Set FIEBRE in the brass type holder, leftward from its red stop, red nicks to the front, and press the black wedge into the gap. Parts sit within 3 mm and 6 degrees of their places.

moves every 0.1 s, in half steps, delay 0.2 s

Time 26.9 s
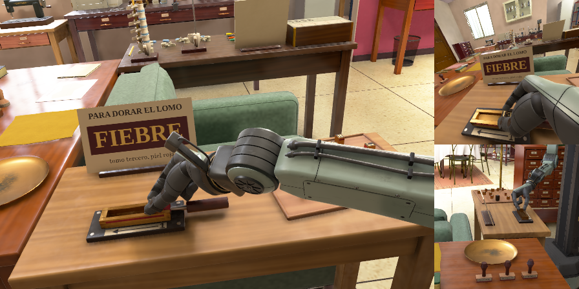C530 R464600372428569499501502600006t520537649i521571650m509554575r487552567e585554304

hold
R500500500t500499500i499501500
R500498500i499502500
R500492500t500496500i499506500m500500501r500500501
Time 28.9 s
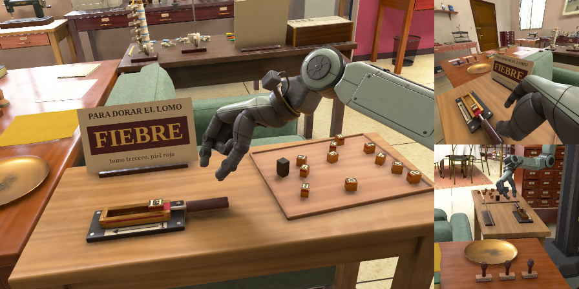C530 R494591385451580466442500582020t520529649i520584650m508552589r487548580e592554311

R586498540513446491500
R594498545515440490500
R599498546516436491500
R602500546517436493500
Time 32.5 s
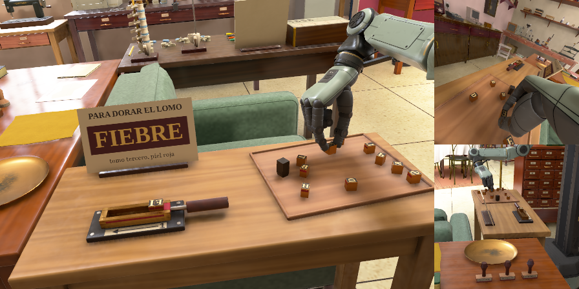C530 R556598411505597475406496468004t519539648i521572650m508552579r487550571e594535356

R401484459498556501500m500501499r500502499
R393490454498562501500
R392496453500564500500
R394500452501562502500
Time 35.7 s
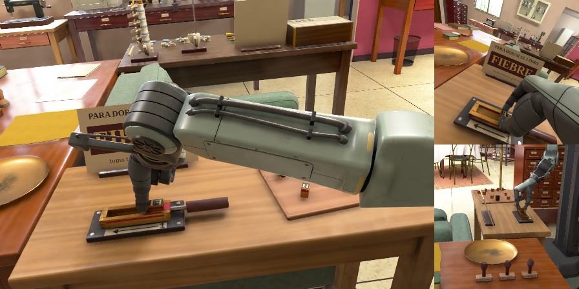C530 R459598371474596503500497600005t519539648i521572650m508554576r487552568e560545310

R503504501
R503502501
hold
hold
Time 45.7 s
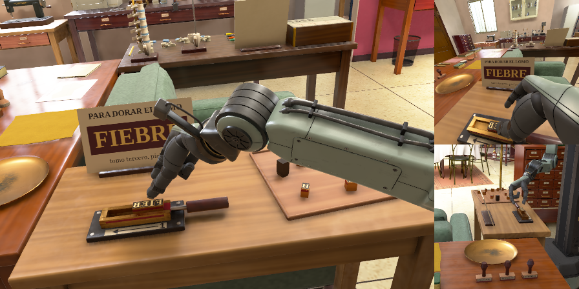C530 R468591377437578497497501600020t519528649i520584650m508551587r487548579e583554306

R615500562501498497500m500501502
R615502562502498496500
R615502562
R615500562502498496500
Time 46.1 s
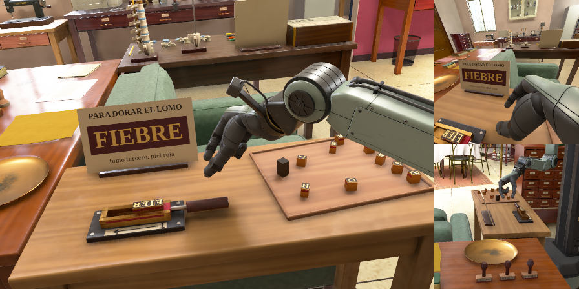C530 R493591390438579496495501600020t519528649i520584650m508552589r487548579e595556303

R615500562
R615500562502498496500
R615502562
R614502563502498496500
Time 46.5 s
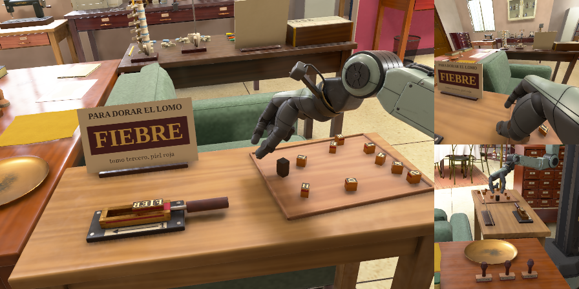C530 R516591402440580496494500600020t519528649i520584650m508552590r487548579e600556301

R614506563501498494500
R614514560501498494500
R608520559
R600524553501498497500
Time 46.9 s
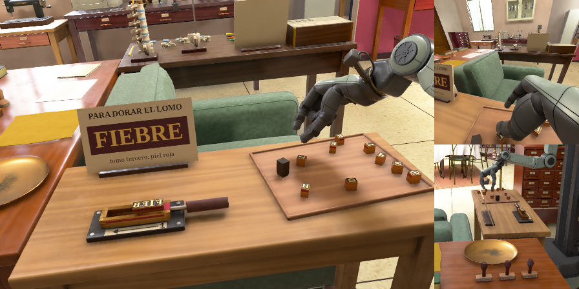C530 R542591416441581496492499600020t519528649i520584650m508552590r487548579e601556306

R576524540
R550524526502500496500
R523520513
R507512503
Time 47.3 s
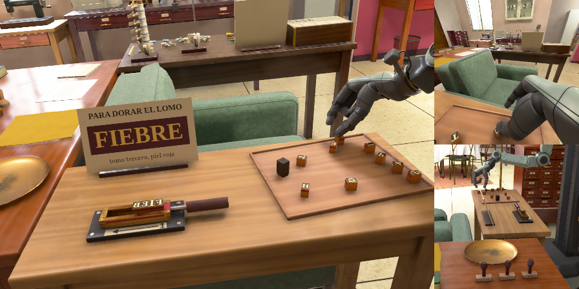C530 R566597428443582495490499599020t519528649i520584650m508552590r487548579e604554315

R500506500
hold
hold
hold
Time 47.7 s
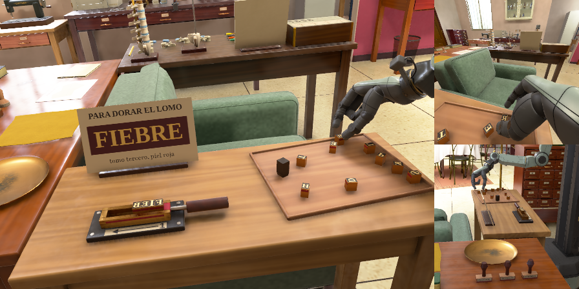C530 R570600430444583496490498599020t519528649i520584650m508552590r487548579e605554317

R500508500t500505499i500497500
R500518500t500507499i500496500
R500520500t500506500i500496500
R501518502i500496500
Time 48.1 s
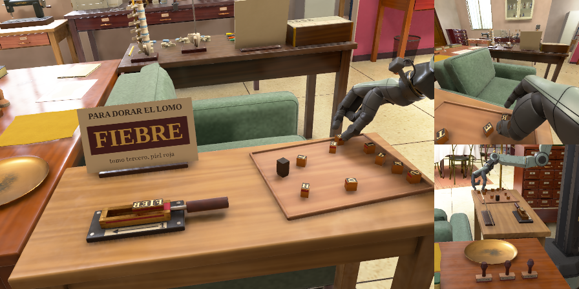C530 R570601430444583496490498600017t519531649i520582650m508552590r487548579e605554317

R501512502t500503500i500496500
Rt500504500i501495500
Rt500505500i501495500
R499500498t500504500i501495500
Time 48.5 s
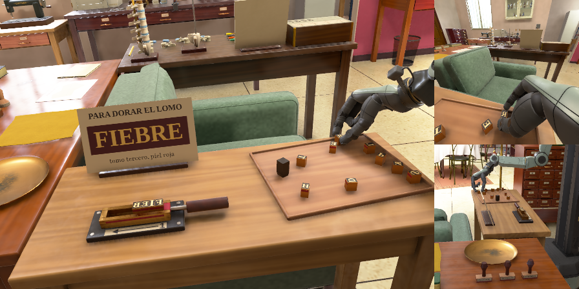C530 R570604430444583496490498600010t519536649i521577650m508552590r487548579e605554317

Rt500500499i499500500
Rt500504499i500496499m500500499
Rt501508498i501493498m500500496r500500497
Rt501510497i502490497r500500496
Rm500500496
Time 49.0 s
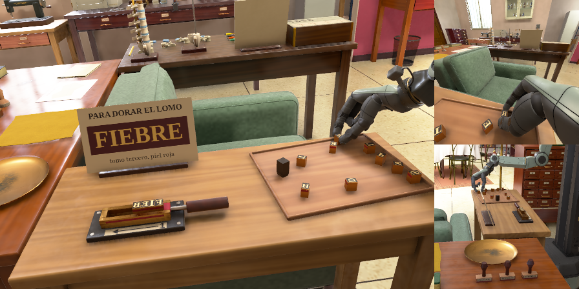C530 R570604430444583496490498600006t519538648i521575650m508552590r487548579e605554317

Rt501510497m500500496r500500497
R500492500i501491497m500500496r500500497
R500482500m500500496r500500497
R493470497m500500496r500501497
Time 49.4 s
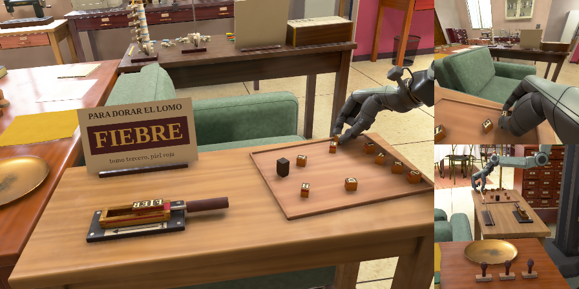C530 R570604430444583496490498600004t520540648i522573650m508553584r487548575e605554317

R484462491m500500496r500501497
R459458480
R433462466m500501497r500501497
R407472453500502500500
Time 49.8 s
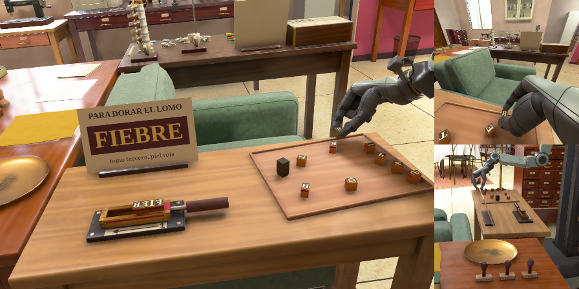C530 R568599429444583496490498600004t520540648i521573650m508553579r487549571e604554316

R390482442
R383492440498502501500r500502499
R383498440498502501500
R383500440
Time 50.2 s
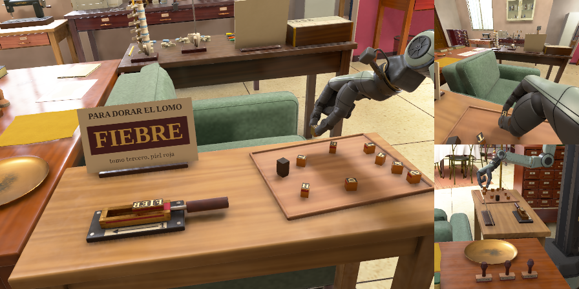C530 R549592420445583497492498600005t520540648i521573650m508554576r487550568e602555307

R383500440501502502500
R383498440
R383498440499502503500
R383500440498502501500
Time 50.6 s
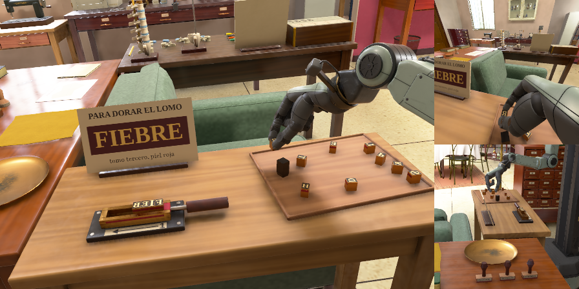C530 R523592406445583497494499600005t520540648i521573650m508554576r487552568e600556302

R383500440498502501500
R383500440498502501500
R383500440500502500500
R383498440501502502500
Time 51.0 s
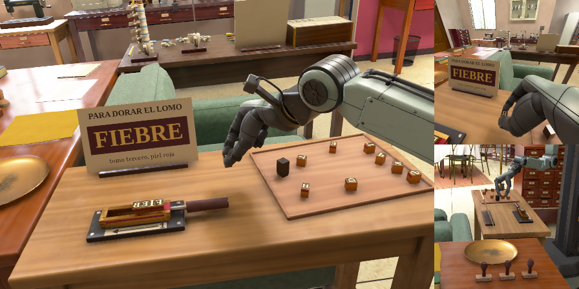C530 R497592393444583499495499600005t520540648i521573650m508554576r487552568e595555304

R383498440499502503500
R390502442498502501500
R400504447500502500500
R424504460500502500500
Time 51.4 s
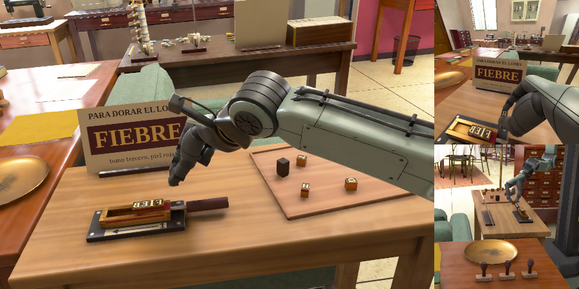C530 R474592381444583500497498600005t520540648i521573650m508554576r487552568e582553307

R451504475
R478506489
R493504497
hold
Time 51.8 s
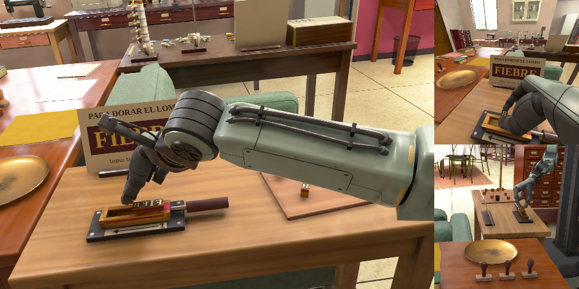C530 R454593371444583501499498600005t520540648i521573650m508554576r487552568e569549308

hold
hold
R503502498500502500500
R502506496500504500500
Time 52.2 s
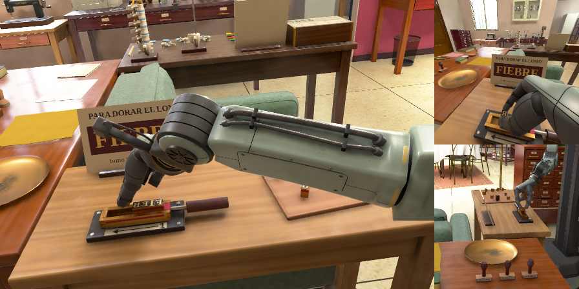C530 R452594370444583501499498600005t520540648i521573650m508554576r487552568e568549308

R502514496
R502518499
R501520502
R501516502
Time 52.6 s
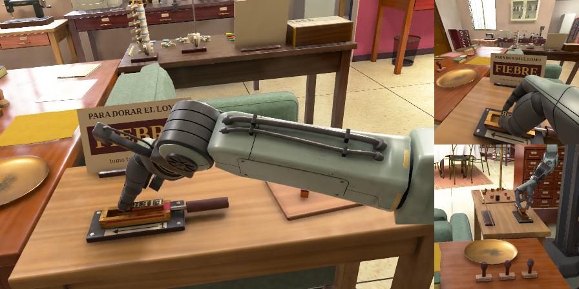C530 R452595370444583502501498600005t520540648i521573650m508554576r487552568e568549308

R501512502
R503510501
R503506501
hold
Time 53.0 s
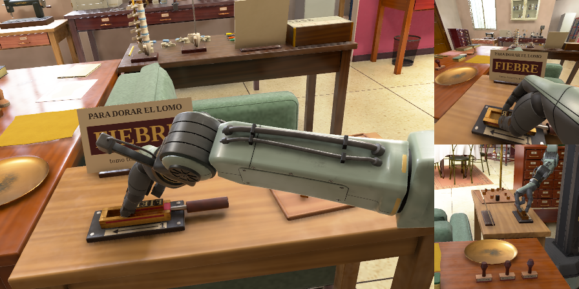C530 R453599370444583502501499600005t520540648i521573650m508554576r487552568e568549308

R502502499
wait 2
Rt501505499i501495499
R500502500t500499500i500499500
Ri500501500
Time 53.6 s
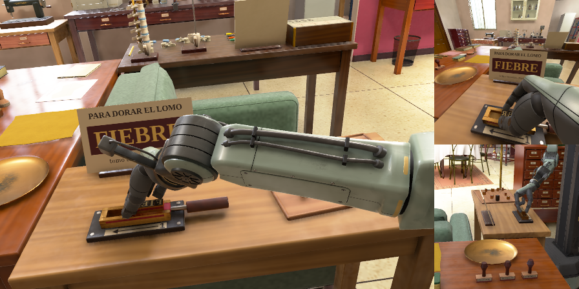C530 R453600370444583502501498600005t520540648i521573650m508554576r487552568e569549308

hold
R500500500t500500499i499502500
R500498500t500499500i499502500
R500492500t500495500i499506500m500500501r500500501
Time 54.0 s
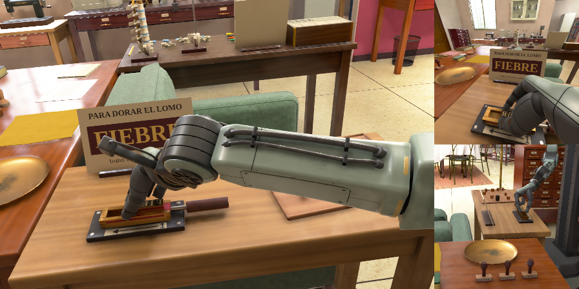C530 R453600370444583502501498600007t519537648i522574650m508554576r487552568e569549308

R501484502t500492500i498510500m500501504r500498505
R502474503t500493500i499508500m500500506r500499506
R508468504500502500500i499503500m500499509r500499506
R527468511500504500500r500499506
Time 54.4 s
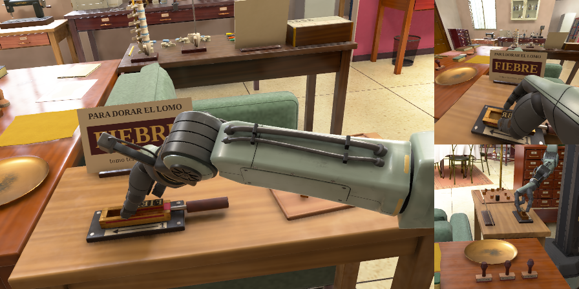C530 R453599370444583502501498600012t519535648i521578650m508554577r487552568e569549308

R552474523499506498500i500499500m499500503r500498505
R578484536501510497500m499500503r500498504
R597494545501512497500
R607500550501514497500
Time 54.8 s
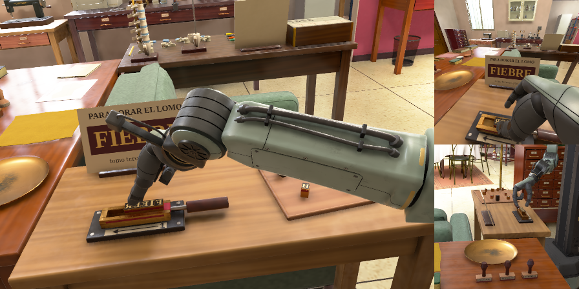C530 R459592373445583503504499600020t519529648i520584650m508553586r487549577e573551307

R613500551501516497500m500500502
R613500551501516497500
R611500552499514496500
R611500552499514496500
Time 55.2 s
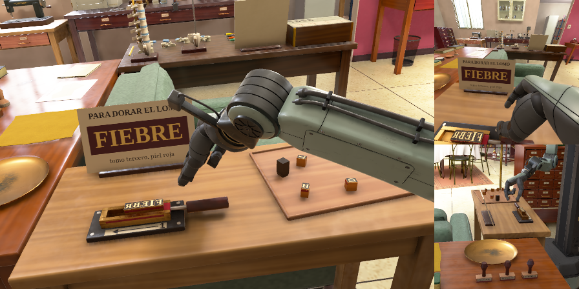C530 R479591382446584508512498599020t519529648i520584650m508552588r487548579e586554305

R611502552501516497500
R613502551501516497500
R613500551499516496500
R611500552499516496500
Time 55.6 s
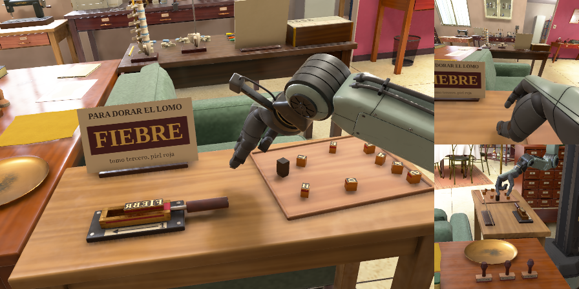C530 R507591395450585514524499597020t519529648i520584650m508552589r487548579e597556301

R611502552499516496500
R612506554501516494500
R611512552501516494500
R604520549499514496500
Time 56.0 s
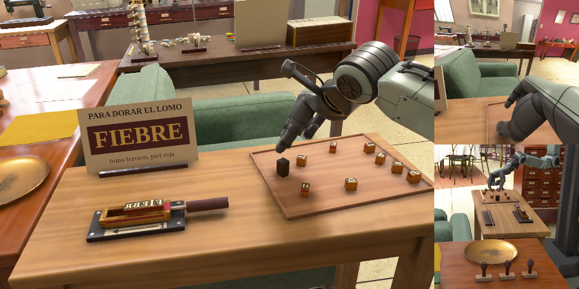C530 R532591406453587518535499594020t519529648i520584650m508552589r487548579e602556297

R598526547501514497500
R574526537501512497500
R547524523501508497500
R523518513
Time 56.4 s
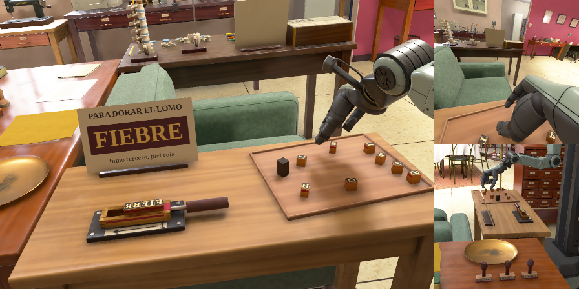C530 R556595417457588523545499590020t519529648i520584650m508552589r487548579e603556296

R508514504
hold
hold
hold
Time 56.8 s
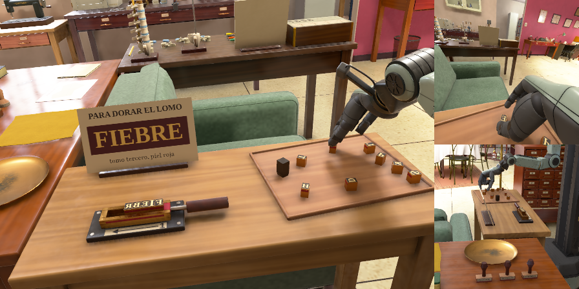C530 R563599421459588524547498588020t519529648i520584650m508552589r487548579e603556297

R500510500t500502500i500498500
R500518500t500504500i500496500
R498520501
R498518501t500503500i500496500
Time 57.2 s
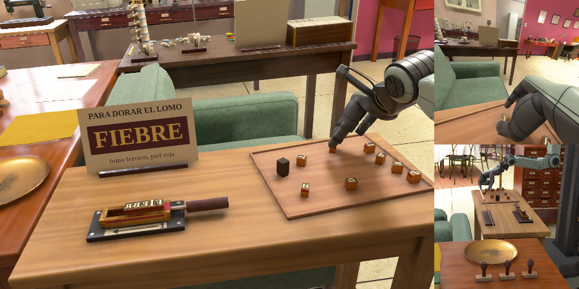C530 R563600421459588524548498588020t519529648i520584650m508552589r487548579e603556297

R500512500t500503500i500496500
R500506500i500496500
Rt500503500i500496500
Rt500503500i500496500
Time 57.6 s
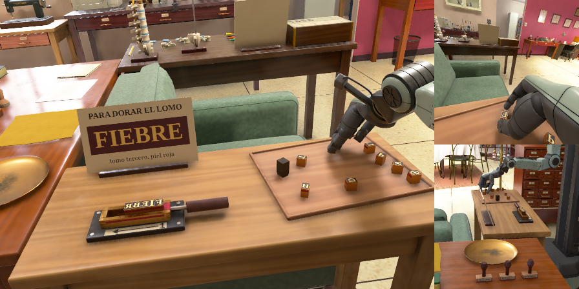C530 R563604421459588524548498588014t519533648i520579650m508552589r487548579e603556297

Rt500503500i500496500
Rt500503500i501495500
Rt500500501i500498500
Rt500502499i500497499m500500499
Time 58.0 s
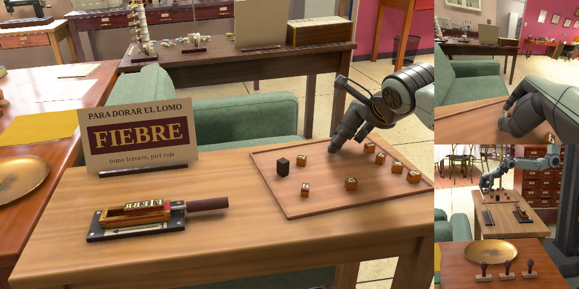C530 R563604421459588524548498588007t519537648i521574650m508552589r487548579e603556297

Rt501507498i501494498m500500497r500501497
Rt501510497i501491497m500500496r500500496
R500492500m500500496
R500482500t501510498m500500496r500500497
